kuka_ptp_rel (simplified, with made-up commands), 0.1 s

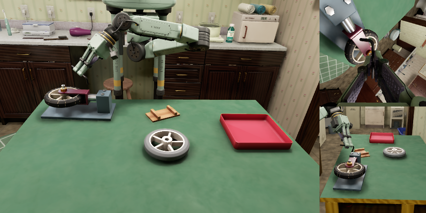R joints -56 106 63 130 78 55 -140, 616 -236 172, 35 -64 -68, 68 -33 66, 5. Torso joints 593. Base. Camera 1481 -32 486, -87 11 -48, 10 99 4

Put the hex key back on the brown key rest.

PTP_REL {A1 -1.01, A2 -0.68, A3 -0.05, A4 -3.50, A5 -5.30, A6 4.69, A7 1.53}
GRIP(0.2)
SET_torso({t1 -1.2})
